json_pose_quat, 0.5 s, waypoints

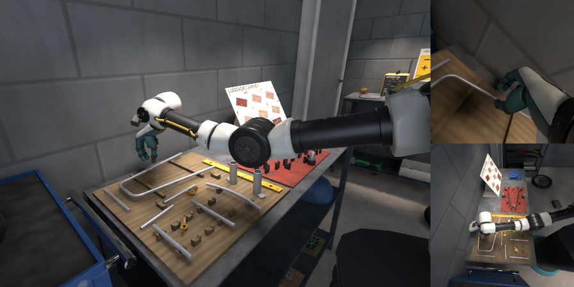R 748 -319 71, 0 0 -100, 98 -22 0, 28, tips 15 26 124, 23 68 126, 6 68 125, -10 40 66, -21 39 59. Base. Camera 247 247 393, 37 -86 -36, -92 -38 -2
{"arm": {"position": [0.748, -0.319, 0.071], "rotation": [0.001, 0.781, 0.624, -0.003], "gripper": 0.028, "thumb": [0.015, 0.026, 0.124], "index": [0.023, 0.068, 0.126], "middle": [0.006, 0.068, 0.125], "ring": [-0.010, 0.040, 0.066], "little": [-0.021, 0.039, 0.059]}, "base": [0.000, 0.000, 0.000]}

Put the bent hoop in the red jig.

{"arm": {"position": [0.748, -0.320, 0.028], "rotation": [0.001, 0.778, 0.628, 0.001], "middle": [0.006, 0.069, 0.125], "little": [-0.022, 0.039, 0.060]}}
